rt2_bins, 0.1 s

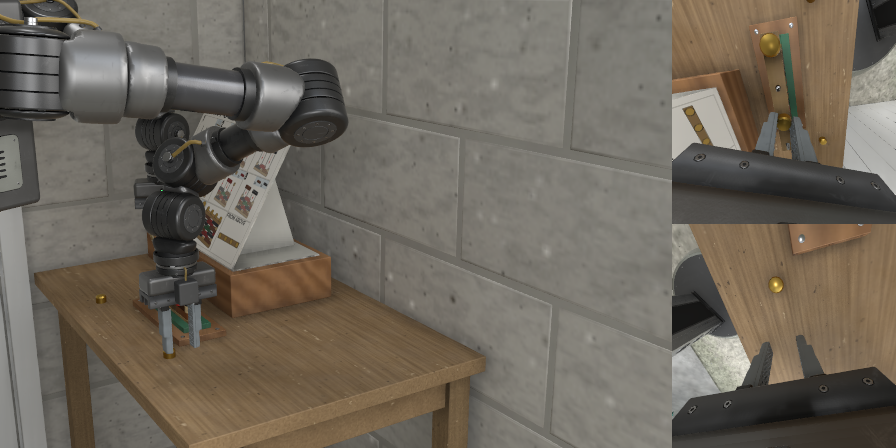R 326 -231 55, 0 0 -100, 91 -42 0, 34. L 501 -44 145, 0 0 -100, -69 73 0, 19. Camera -582 -1118 589, 81 53 -26, 54 -84 -1

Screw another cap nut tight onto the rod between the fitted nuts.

0 128 128 128 128 128 128 176 128 128 128 128 128 108 234
